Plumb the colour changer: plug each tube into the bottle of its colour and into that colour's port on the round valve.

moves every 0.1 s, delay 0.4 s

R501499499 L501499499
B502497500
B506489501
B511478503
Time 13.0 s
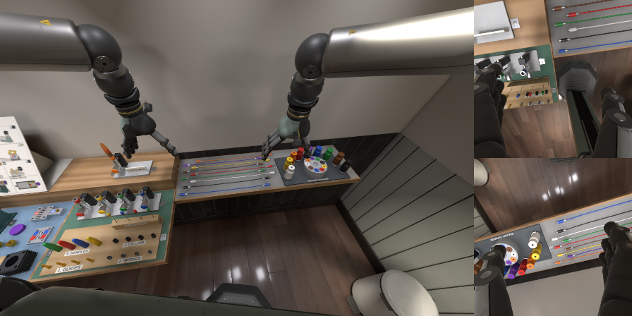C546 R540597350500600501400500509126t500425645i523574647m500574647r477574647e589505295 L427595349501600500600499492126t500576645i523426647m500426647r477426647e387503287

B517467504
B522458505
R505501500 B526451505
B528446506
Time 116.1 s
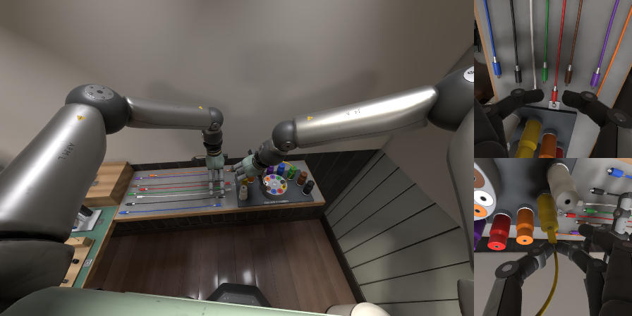C546 R507631356473588540409490460000t500492644i523541647m500510646r477541647e588528307 L477651363501599490492510599021t500520629i523398629m500481631r477397629e428542324

R501504498m500489496
R501505498
R501506498
R501507498
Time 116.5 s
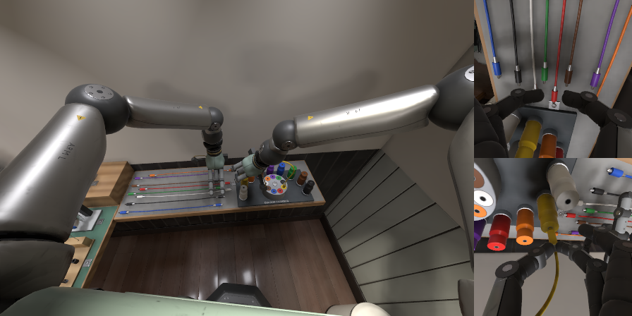C546 R507631356472588539409489460000t500493643i523541647m500511647r477541647e588527307 L477651363501599490492510599021t500520629i523398629m500481631r477397629e428542324

R501508498
hold
Rm500492497
Rm500489496
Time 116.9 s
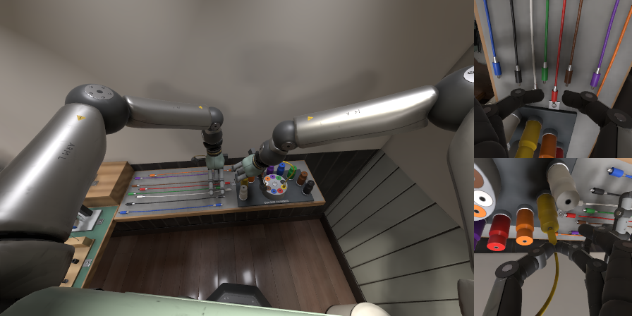C546 R507631356472588539409489460000t500493643i523541647m500511647r477541647e588527307 L477651363501599490492510599021t500520629i523398629m500481631r477397629e428542324

hold
R501506497m500488495
R501503498
R501500498
R501500497
R502500496
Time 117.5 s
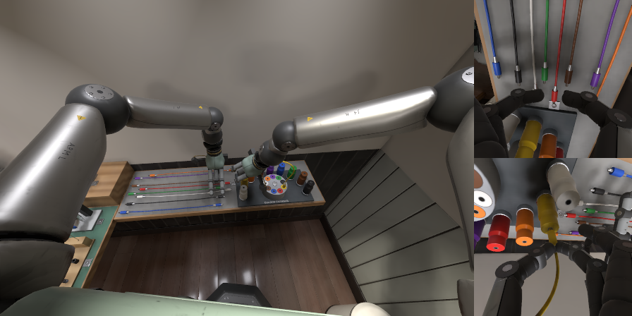C546 R507631357472587540409489460000t500493643i523541647m500511647r477541647e588528307 L477651363501599490492510599021t500520629i523398629m500481631r477397629e428542324

R502500496m500492498
R502501497m500490497
hold
R501501498m500489495
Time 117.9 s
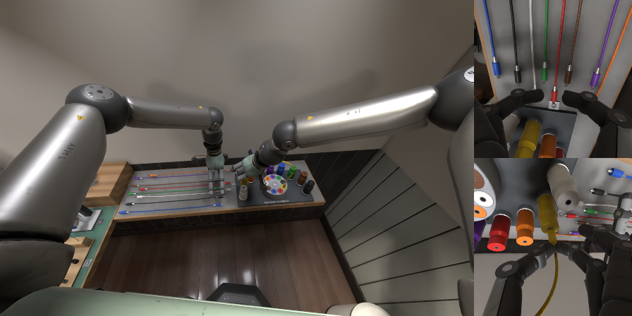C546 R507631356472588539409489460000t500493643i523541647m500510646r477541647e588527306 L477651363501599489492511599021t500520629i523398629m500481631r477397629e428542324

Rm500488495
hold
hold
R502504498
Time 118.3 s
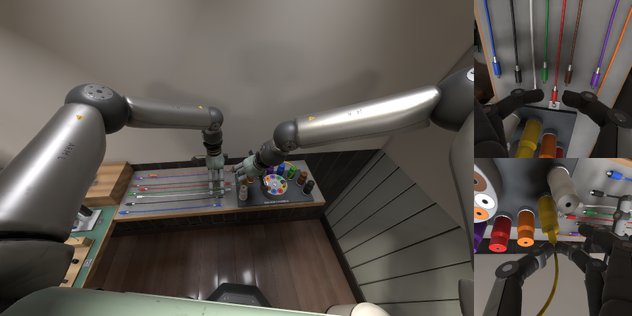C546 R508631355472588539409489460000t500493643i523541647m500510647r477541647e588527306 L477651363501599490492510599021t500520629i523398629m500481631r477397629e428542324

R503508498
R504511498
R504514498m500495498
R503516498m500491497
R503517499
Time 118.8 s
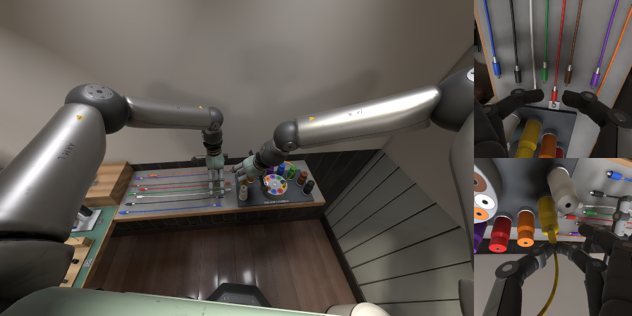C546 R508631355472588539409489460000t500493643i523541647m500510647r477541647e589528306 L477651363501599490492510599021t500520629i523398629m500481631r477397629e428542324

Rm500491498
Rm500492499
R502512500m500493500
R502508500
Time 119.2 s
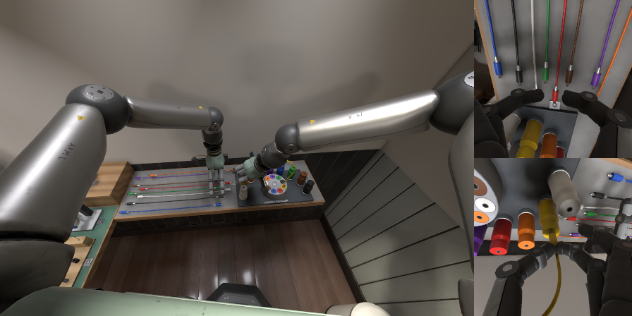C546 R508632356471587540409489460000t500494642i523541647m500512646r477541647e590529307 L477651363501599490492510599021t500520629i523398629m500481631r477397629e428542325

R501506500
R501505500e495498502
hold
Rm500493500
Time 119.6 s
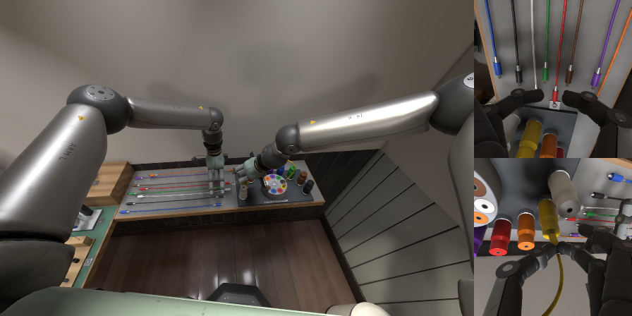C546 R508633356471587540409488460000t500495642i523541647m500513646r477541647e590530307 L477651363501599490492510599021t500520629i523398629m500481631r477397629e428542325

hold
hold
R502503500t500503499
R502500501
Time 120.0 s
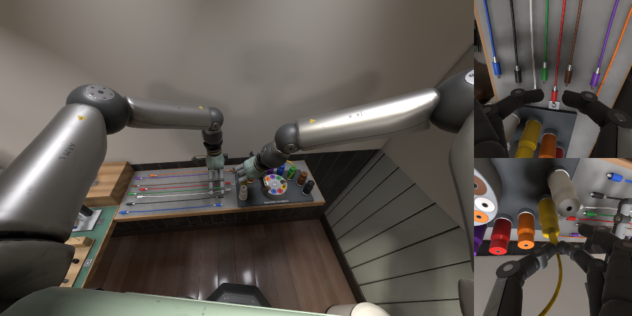C546 R508632355472587539409489460000t500495642i523541647m500513647r477541647e589528307 L477651363501599490492510599021t500520629i523398629m500481631r477397629e428542325

R502500501500500499500
R502501501
R502501500m500494499
hold
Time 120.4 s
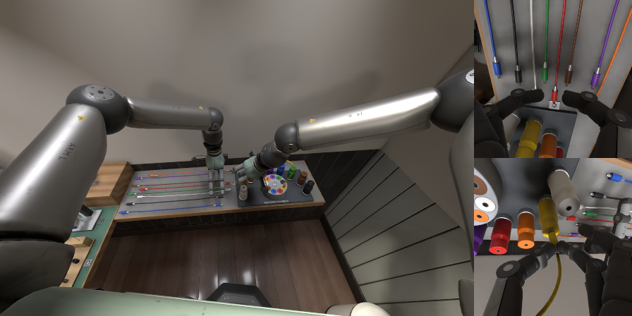C546 R508632355472588539409489460000t500495642i523541647m500512648r477541647e589528307 L477651363501599490492510599021t500520629i523398629m500481631r477397629e428542324

R502502500m500494500
R502502500
hold
hold
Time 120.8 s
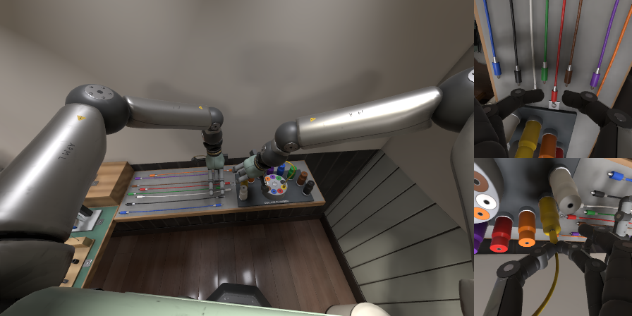C546 R508631355472588539409489459000t500495642i523541647m500512649r477541647e589528306 L477651363501599490492510599021t500520629i523398629m500481631r477397629e428542324

Rr500492500
Rr500493501
Rr500487498
Rm500494500r500487498
Rr500487498
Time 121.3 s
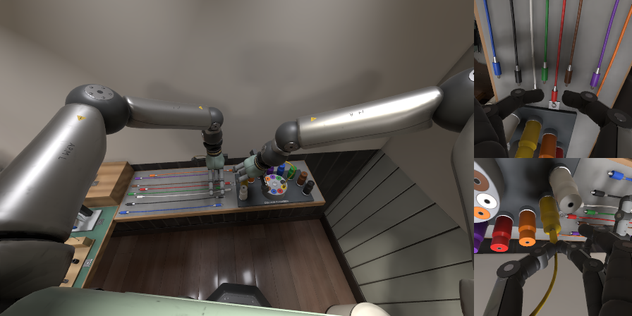C546 R509631356472588539409489459000t500495642i523541647m500511650r477541647e589528306 L477651363501599490492510599021t500520629i523398629m500481631r477397629e428542324

Rr500488497
Rr500488496
Rm500494499r500489496
hold
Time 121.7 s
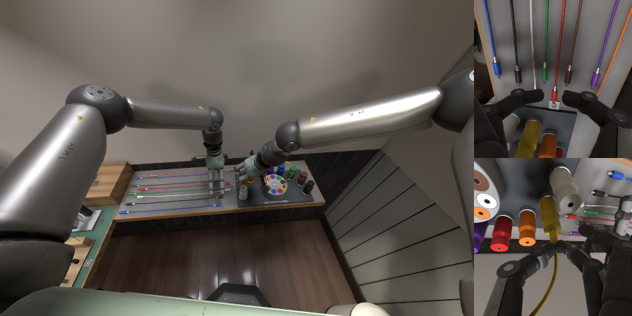C546 R509631356472588539409489459000t500495642i523541647m500511650r477529646e589528306 L477651363501599490492510599021t500520629i523398629m500481631r477397629e428542324

hold
hold
Rt500487503m500507500r500492498
Rt500484504m500506500
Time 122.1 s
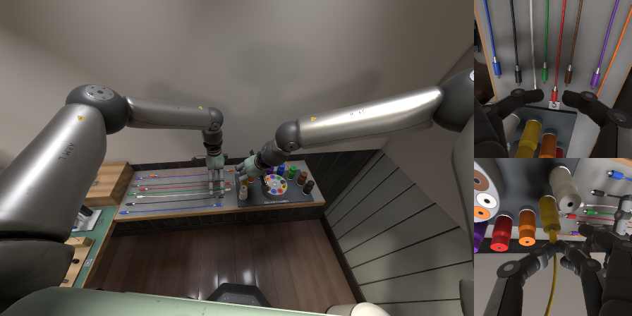C546 R509631356472588539409489459000t500495642i523541647m500510651r477515642e589527306 L477651363501599490492510599021t500520629i523398629m500481631r477397629e428542324

Rt500484504r500492498
Rt500494501m500506500r500492498
Rt500503499m500505500r500492498
Rm500501500r500492497
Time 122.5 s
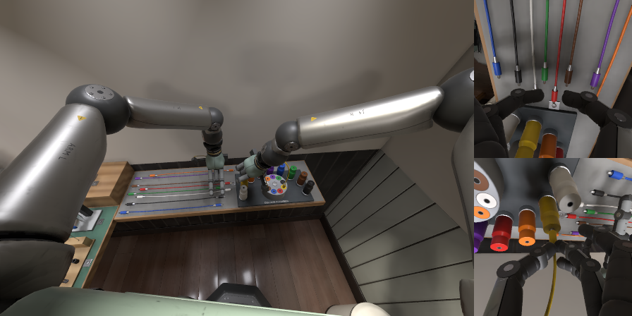C546 R509631356472588539409489459000t500494643i523541647m500510651r477510640e589527306 L477651363501599490492510599021t500520629i523398629m500481631r477397629e428542324

Rt500505499m500499499
Rm500500499
Rm500503499
Rm500503499
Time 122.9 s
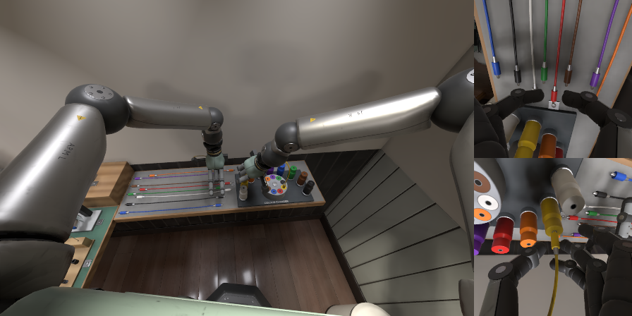C546 R509632355472588539409489460018t500482646i523541647m500518651r477500638e589528306 L477651362501599489492511599021t500520629i523398629m500481631r477397629e428542324

Rm500502498
Rm500500498
Rm500499498
R498498500m500498498
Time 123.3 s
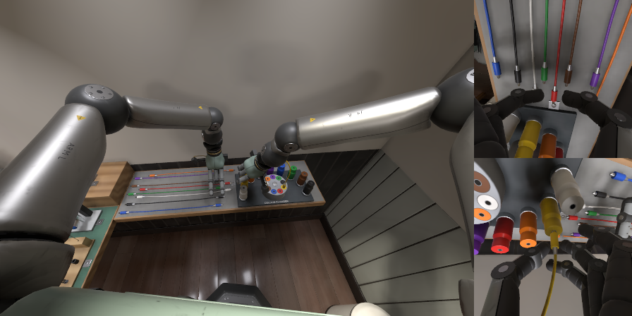C546 R509632355473588539409490460014t500486645i523541647m500518650r477496637e589528306 L477651362501599490492510599021t500520629i523398629m500481631r477397629e428542324

R496497501m500499499
R497497500
hold
hold
hold
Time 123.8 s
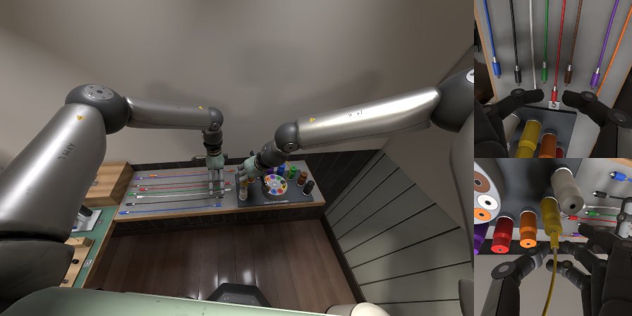C546 R509632356473588539409490460014t500487645i523541647m500518647r477496636e589528306 L477651362501599490492511599021t500520629i523398629m500481631r477397629e428542324

Rt500504500m500493500
hold
Rt500503500m500492499
Rt500503500m500492498
Rt500503500m500491498
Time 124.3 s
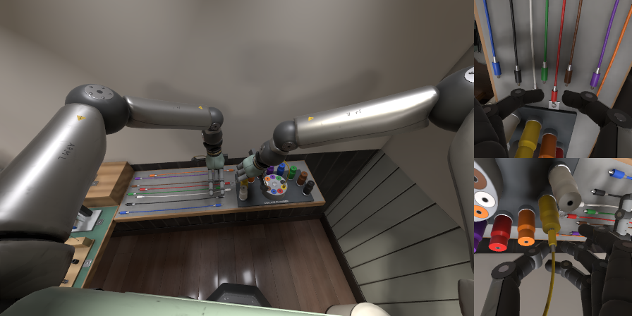C546 R508631356473588539409490460013t500487645i523541647m500518647r477495636e588527306 L477651362501599490492511599021t500520629i523398629m500481631r477397629e428542324

Rt500504500
Rt500505499
hold
Rt500506497
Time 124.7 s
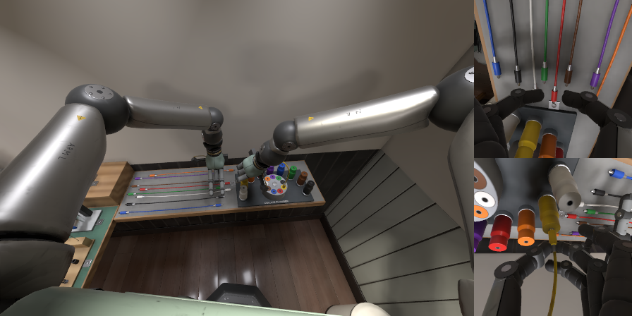C546 R508631356472588539409490460004t500489645i523541647m500511647r477495636e588527306 L477651362501599490492510599021t500520629i523398629m500481631r477397629e428542324

Rt500507496
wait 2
Rt500494500m500506500
Rt500489500m500506499
Rt500489500
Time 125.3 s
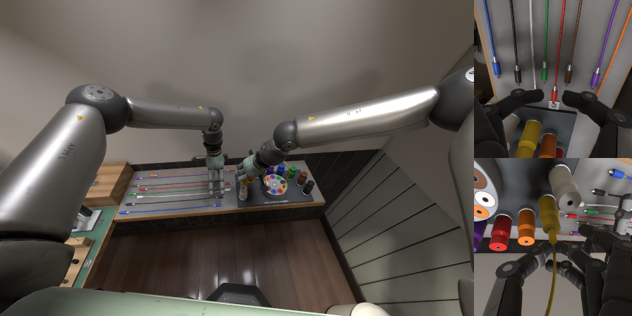C546 R508631356472588539409490460002t500490645i523541647m500510647r477495636e588527306 L477651362501599490492510599021t500520629i523398629m500481631r477397629e428542324

Rm500505500
Rt500500501m500502500
Rt500503500m500500501
Rt500504500m500499500
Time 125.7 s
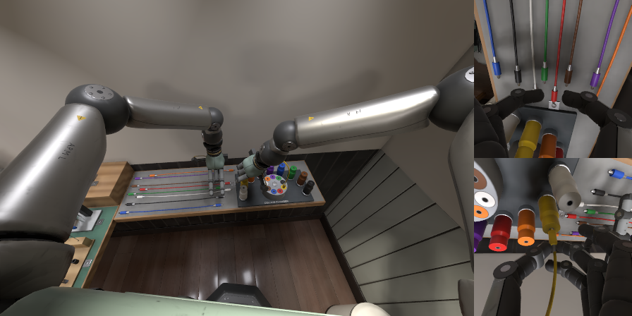C546 R508631356472588539409489460008t500487644i523541647m500514647r477495636e588528306 L477651362501599490492511599021t500520629i523398629m500481631r477397629e428542324

Rt500503500
hold
hold
R499499500
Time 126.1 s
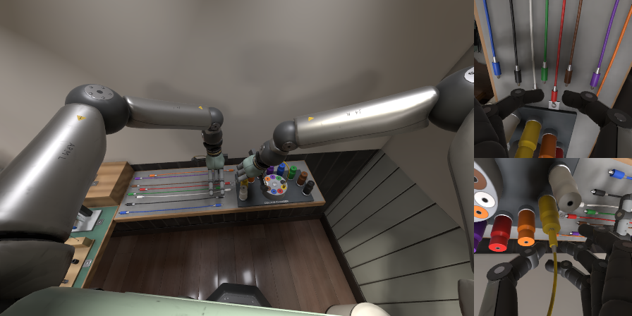C546 R508631356473588539409490460018t500481645i523541647m500517647r477495636e588528306 L477651362501599490492511599021t500520629i523398629m500481631r477397629e428542324

R498499500
R498499500
hold
hold
hold
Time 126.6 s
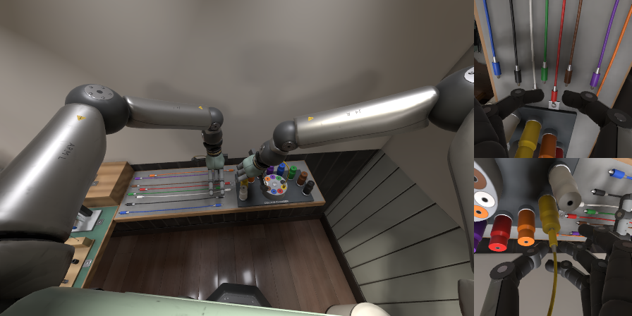C546 R508631356472588539409490460014t500485645i523541647m500516647r477495636e588528306 L477651362501599490492510599021t500520629i523398629m500481631r477397629e428542324

Rt500505500m500492499
hold
Rm500492499
Rt500504500m500493499
Rt500506499m500492498
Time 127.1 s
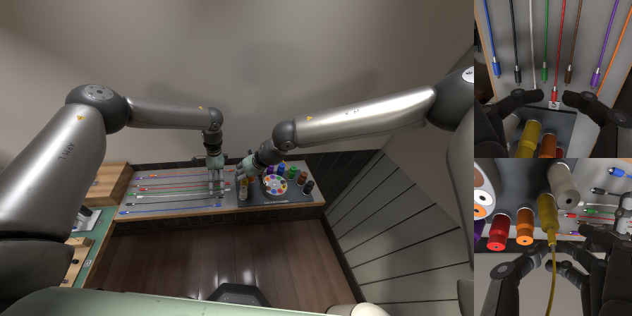C546 R507631356472588539409489460013t500485645i523541647m500516647r477495636e587528307 L477651362501599490492511599021t500520629i523398629m500481631r477397629e428542324

Rt500508499m500491498
Rt500509497m500490496
Rt500510496m500488495
Rt500510495
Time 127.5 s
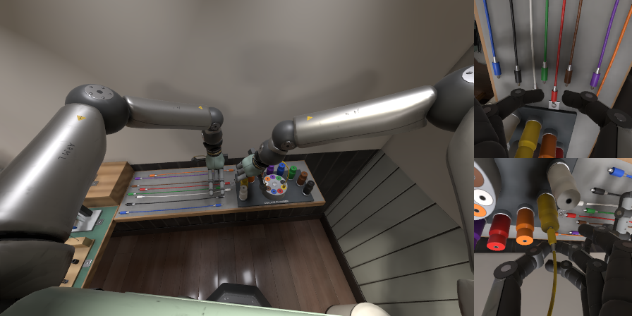C546 R507631356472588539409490460004t500488646i523541647m500510647r477495636e587528307 L477651362501599490492510599021t500520629i523398629m500481631r477397629e428542324

Rt500511494
hold
hold
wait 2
R501499498
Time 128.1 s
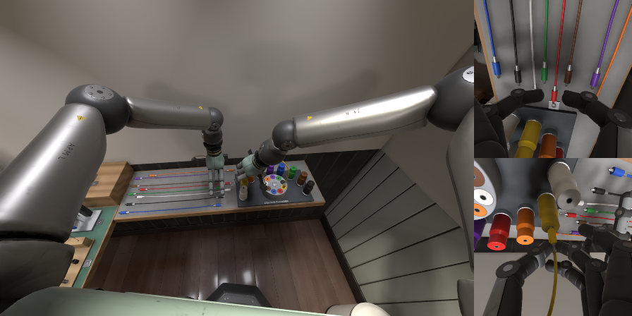C546 R507631356473588539409490460002t500491645i523541647m500510647r477495636e587527306 L477651362501599490492511599021t500520629i523398629m500481631r477397629e428542324

R501499497
R501500497
R501500497
hold
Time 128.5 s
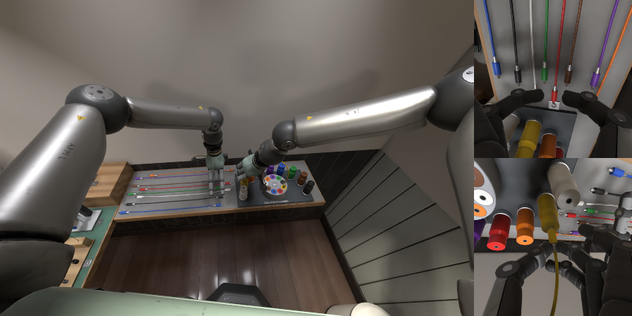C546 R507631356472588539409490460002t500491645i523541647m500511647r477495636e587528307 L477651362501599490492511599021t500520629i523398629m500481631r477397629e428542324

hold
hold
R501503499
R501507499
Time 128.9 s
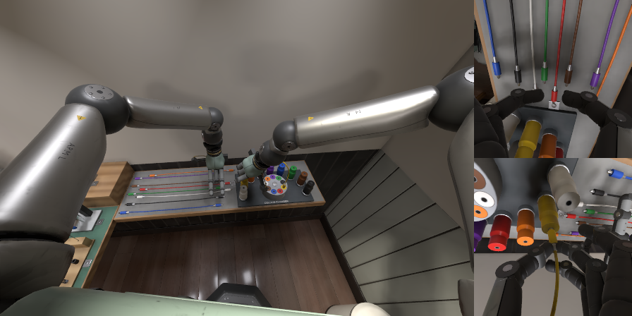C546 R508631356472588539409489460002t500492644i523541647m500511647r477495636e588527306 L477651362501599490492511599021t500520629i523398629m500481631r477397629e428542324

R502511499t500498501m500493497
R502514499t500496502m500489495
R503516499t500494503m500487495
R503517499t500494504
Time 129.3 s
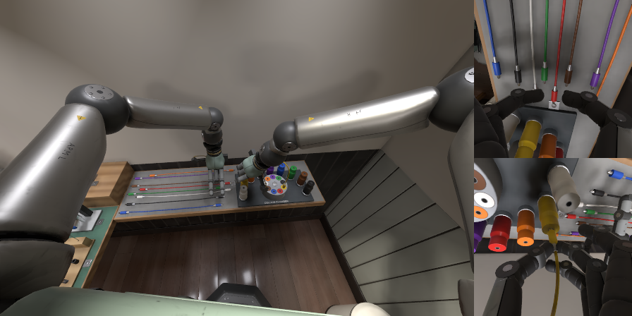C546 R508631356472588539409489460002t500492644i523541647m500511647r477495636e588528306 L477651363501599490492510599021t500520629i523398629m500481631r477397629e428542324

R503516499
R501505501t500504500
R502497501
R502494501 L500498498
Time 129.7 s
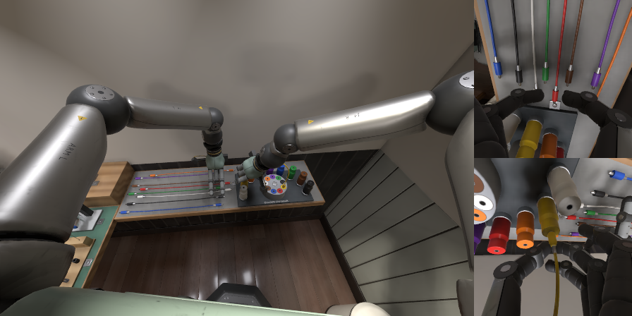C546 R508634356472587540409489459006t500486646i523541647m500510646r477495636e589530308 L477651363501599490492510599021t500520629i523398629m500481631r477397629e428542325

R501493502
R500492502
L500499499
Rt500507496
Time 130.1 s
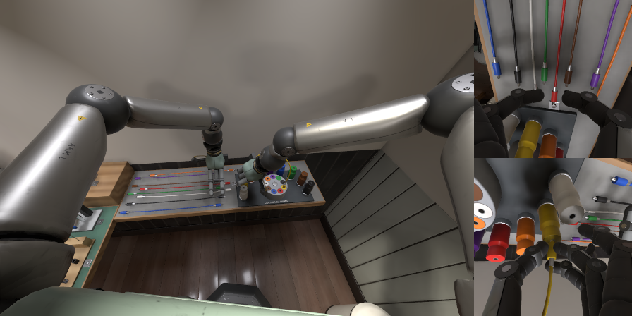C546 R508636355472588539409489459005t500485648i523541647m500508645r477495636e588531307 L477651363501599490492510599021t500520629i523398629m500481631r477397629e428542324

Rt500509495m500491496r500499500
Rt500509494m500490495
Rt500512493
Rt500515492m500489495r500499500
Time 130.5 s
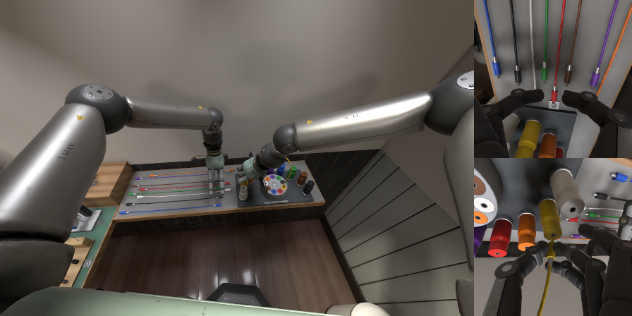C546 R508634356473588539409489460004t500485648i523541647m500507645r477495636e588530307 L476651362501599490492510599021t500520629i523398629m500481631r477397629e428542324

Rt500517491
hold
Rt500498502r500502500
hold
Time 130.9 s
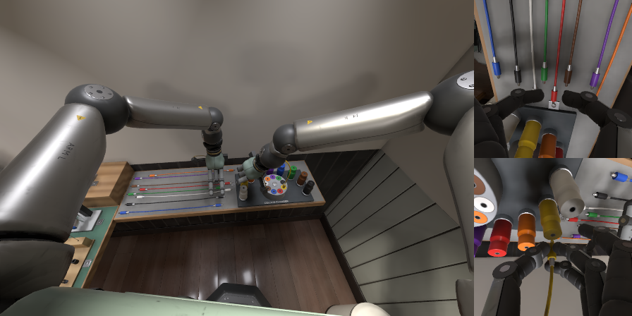C546 R508634356473588539409490460001t500488645i523541647m500507645r477494636e588530307 L476651362501599490492510599021t500520629i523398629m500481631r477397629e428542324

Rr500503501
hold
hold
Rr500501502
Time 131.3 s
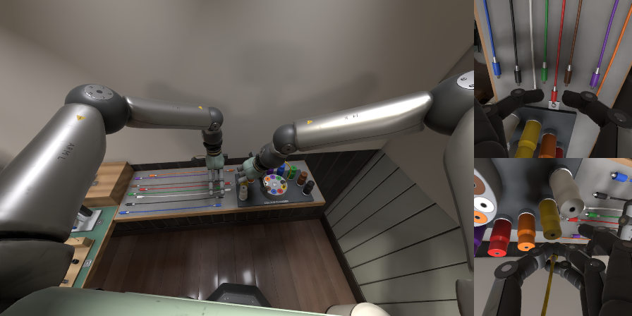C546 R508634356472588539409490460000t500491644i523541647m500505644r477494636e588530307 L476651362501599490492511599021t500520629i523398629m500481631r477397629e428542324

Rr500500502
hold
Rr500499500
Rr500498499
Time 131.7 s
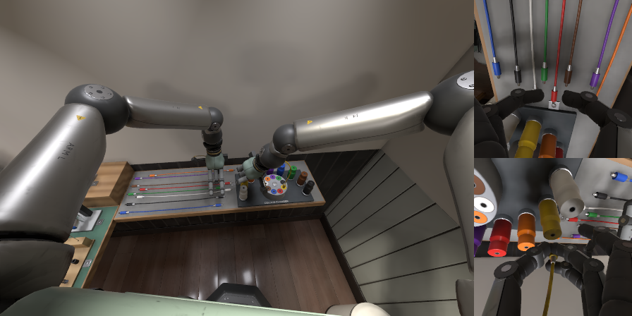C546 R508634356472588539409490460000t500489645i523541647m500503644r477495636e588530307 L476651362501599490492511599021t500520629i523398629m500481631r477397629e428542324

R500495499500499500500r500498498e499496499 L496493498500498499500t500501500m500499500
R500488499500497501500r500499498e504492496 L489483496499495499500
R499483498500495502500r500500498 L481472494499492499500
R499481497500494502500r500502499 L476462492499489498500
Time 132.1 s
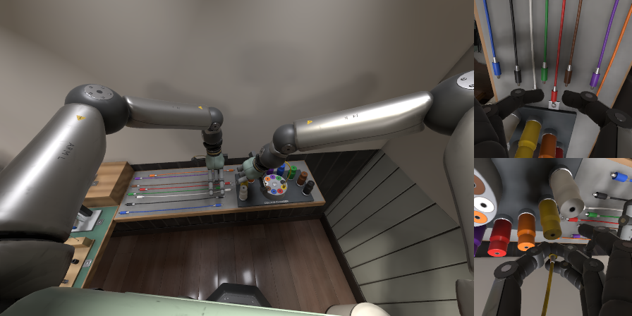C546 R508634356472588539409490460000t500489645i523541647m500503644r477494637e588530307 L476651362501599490492511599021t500520629i523398629m500481631r477397629e428542324

R496483496500492502500r500503500 L473458490498484497500
R492486495500489503500r500504501 L472457489496480497500
R490489493500488504500r500503503 L477465489494477498500
R491490492500488504500r500501503 L485474489492475498500e484489490
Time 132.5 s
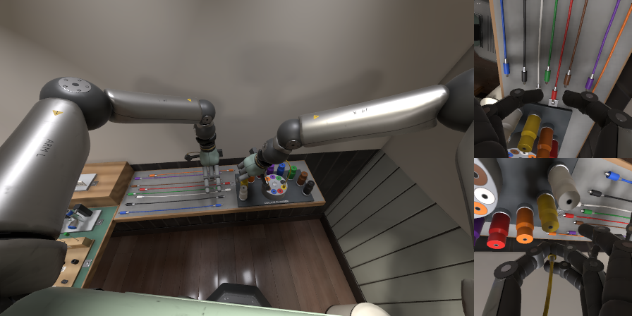C546 R508629355469587537412488455000t500489645i523541647m500503644r477493635e590527305 L471642361503599489483512598023t500521629i523398629m500481631r477397629e421538322

R491491492500488504500r500498502 L491481488490474498500e487490491
R491491492500488504500r500496501 L492482488490473498500e485496491
R491491492500489504500r500496500 L491483488491473498500e482501490
R489490492500488504500r500497499 L490483488491473497500e482497488
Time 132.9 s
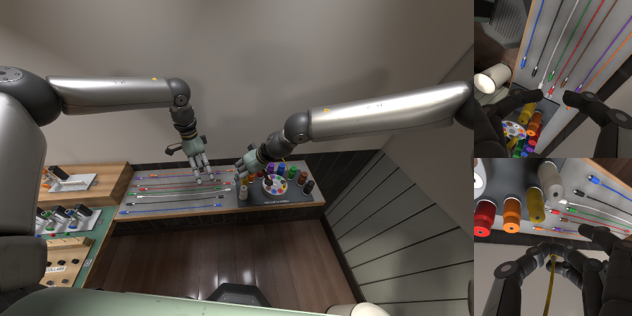C546 R505624354461586532419485443000t500489645i523541647m500503644r477496635e595525303 L461627358511598486458517589023t500521629i523398629m500481631r477397629e405532315

R489490492500488504500r500499498 L490483487490473497500e481498487
R490490492500488504500r500503499 L491483487490473498500e479503486
R490491492500488504500r500506500 L492483487491474498500e478506485
R490490492500488504500r500506500 L491484488491474498500e476508483
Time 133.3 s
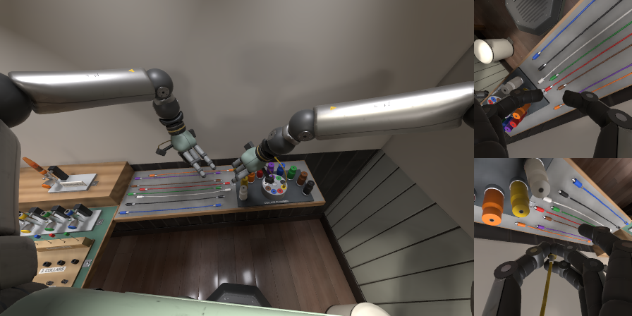C546 R500619350450583523433480428000t500489645i523541647m500503644r477492637e597525302 L456618352523595478425531558023t500521629i523398629m500481631r477397629e397529310

R490490492500489503500r500505500 L492484488490473498500e477506482
R490490493500490503500r500503501 L493485488489473498500e481501482
R491491495500492502500r500501502 L498487492488474498500e489499488
R493491496501494500500r500496501 L504490496486475499500e496504497
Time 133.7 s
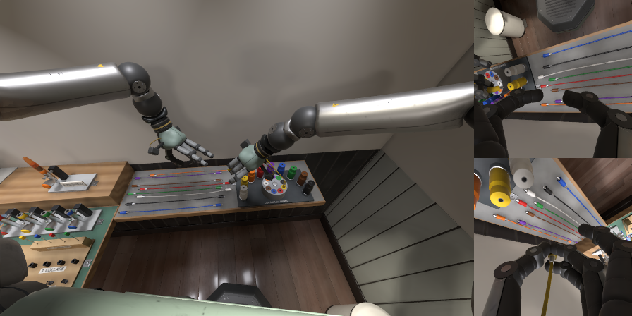C546 R495616347441580513449476418000t500489645i523541647m500503644r477495636e598526301 L452611347535591477410540519023t500521629i523398629m500481631r477397629e386529303

R495492498502496498500r500494500 L510495500484477499500
R495494499r500494500 L513498502482478499500
Rr500495500 L515499504482478499500
Rr500499500 L516499504482478499500
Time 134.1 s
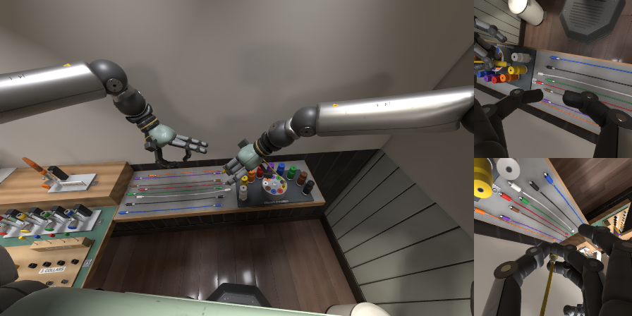C546 R492614344435576504461472412000t500489645i523541647m500503644r477497636e598528301 L451605344546586478412541476023t500521629i523398629m500481631r477397629e377531295

Rr500502500 L516499503481479499500
Rr500506500 L515499503481479499500
L516499503481478499500
Rr500506500 L515499503482478499500
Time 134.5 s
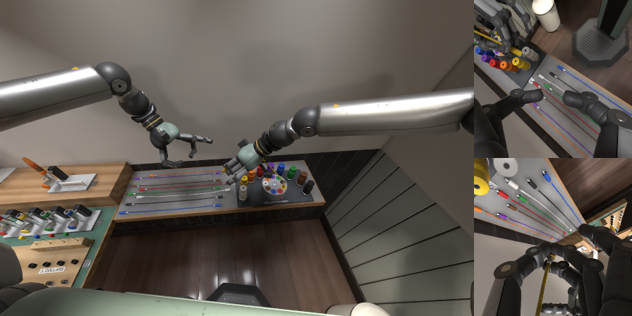C546 R491613344434575504463471412000t500488645i523541647m500502643r477490636e599528301 L457604346555579473427530438023t500521629i523398629m500481631r477397629e378535297

Rr500506501 L515499503482478499500
Rr500505503 L515499503482478499500
Rr500503504 L518503501484481499500
Rr500498502 L522509497488486500500
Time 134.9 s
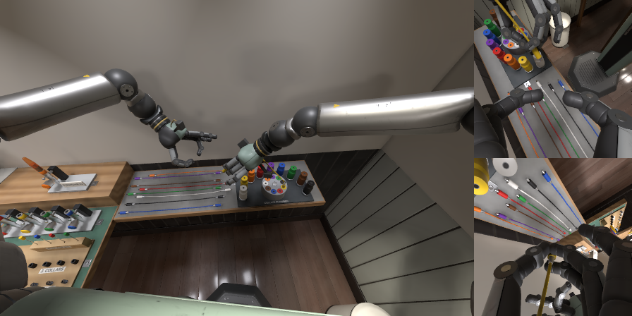C546 R491613344434575504463471412000t500488646i523541647m500502643r477494635e599528301 L464603348565570471452509413023t500521629i523398629m500481631r477397629e379541300

Rr500495500 L522512495493492500500
Rr500494500 L519513494
L512509495500499499500
Rr500499501 L504503497
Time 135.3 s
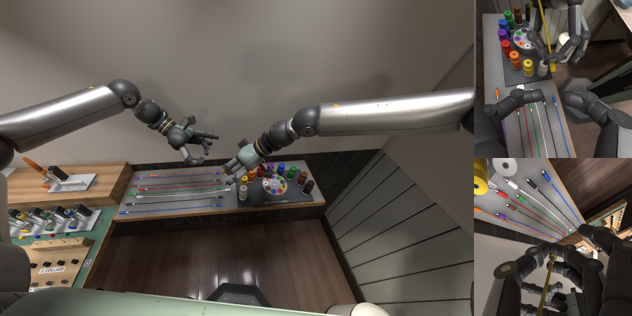C546 R491613344434575504463471412000t500488646i523541647m500502643r477497636e599528301 L472605349574563475480485403023t500521629i523398629m500481631r477397629e378548300

Rr500503501
Rr500506500 L499499498
hold
Rr500506500
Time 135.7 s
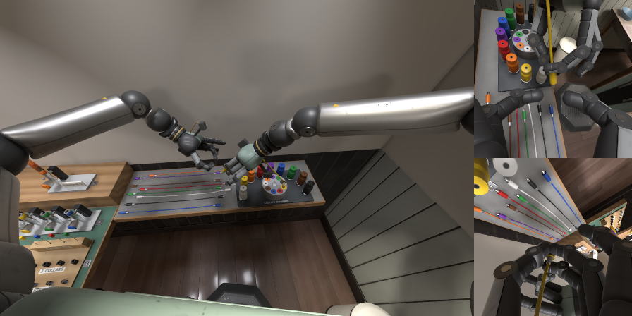C546 R491613344434575504463471412000t500488646i523541647m500501643r477490636e599528301 L480609348575562476485481403023t500521629i523398629m500481631r477397629e380554301

Rr500506501 L499499498
Rr500505502 L498499497
Rr500503504
Rr500498502
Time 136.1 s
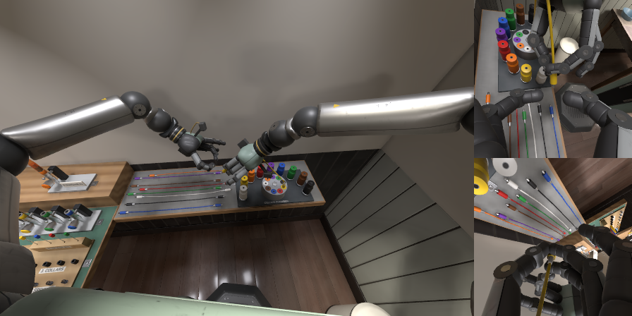C546 R491613344434575504463471412000t500487646i523541647m500501643r477494635e599528301 L480609348575561476485481403023t500521629i523398629m500481631r477397629e380554301

Rr500494500
Rr500494500
hold
Rr500499501
